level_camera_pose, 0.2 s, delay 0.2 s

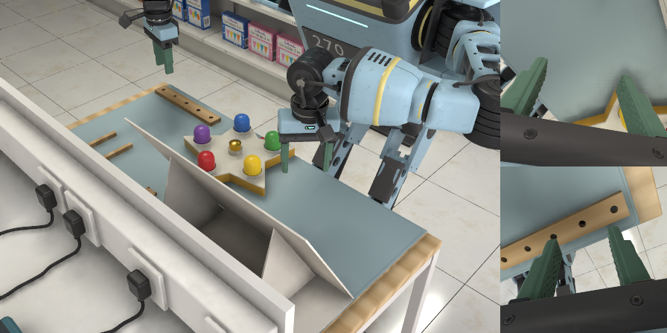R -232 689 1292, 0 100 -1, -52 1 85, 47. L 103 681 854, 0 100 0, -100 0 -3, 69. Base. Camera 809, -1 62 78, 100 1 0
R442672573500600499448501585047 L526670463500600500400500497069 B500500500

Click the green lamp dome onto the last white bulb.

done
